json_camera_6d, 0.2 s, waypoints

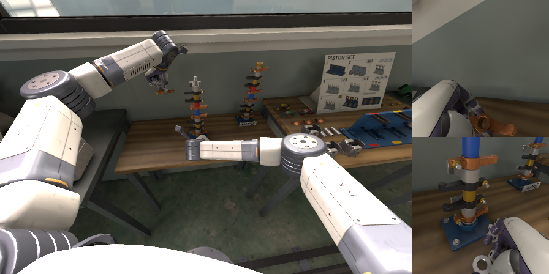R -56 48 717, -38 37 85, 65 -55 53, 28, tips 17 17 107, 16 77 107, 6 43 74, -10 40 66, -22 39 59. L -206 -225 659, 0 69 72, 74 48 -46, 13, tips 15 -28 124, 15 -66 125, 7 -45 63, -10 -43 56, -22 -42 51. Base. Head 12 46. Camera 581, 0 -69 -72
{"right": {"position": [-0.056, 0.048, 0.717], "rotation": [-0.660, -0.751, 0.029, 0.648, -0.549, 0.528], "gripper": 0.028, "thumb": [0.017, 0.017, 0.107], "index": [0.016, 0.077, 0.107], "middle": [0.006, 0.043, 0.074], "ring": [-0.010, 0.040, 0.066], "little": [-0.022, 0.039, 0.059]}, "left": {"position": [-0.206, -0.225, 0.659], "rotation": [0.668, -0.536, 0.515, 0.744, 0.481, -0.464], "gripper": 0.013, "thumb": [0.015, -0.028, 0.124], "index": [0.015, -0.066, 0.125], "middle": [0.007, -0.045, 0.063], "ring": [-0.010, -0.043, 0.056], "little": [-0.022, -0.042, 0.051]}, "base": [0.000, 0.000, 0.000], "head": [0.213, 0.803]}

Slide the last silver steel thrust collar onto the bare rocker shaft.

{"right": {"position": [-0.056, 0.048, 0.717], "rotation": [-0.660, -0.751, 0.028, 0.648, -0.549, 0.528], "gripper": 0.028, "thumb": [0.017, 0.017, 0.107], "index": [0.016, 0.076, 0.107], "middle": [0.006, 0.043, 0.075], "ring": [-0.010, 0.040, 0.067], "little": [-0.021, 0.039, 0.060]}, "left": {"position": [-0.173, -0.259, 0.615], "rotation": [0.669, -0.535, 0.516, 0.743, 0.481, -0.464], "gripper": 0.000, "thumb": [0.016, -0.044, 0.119], "index": [0.018, -0.049, 0.120], "middle": [0.007, -0.045, 0.063], "ring": [-0.010, -0.042, 0.056], "little": [-0.021, -0.042, 0.051]}, "base": [0.000, 0.000, 0.000], "head": [0.215, 0.803]}
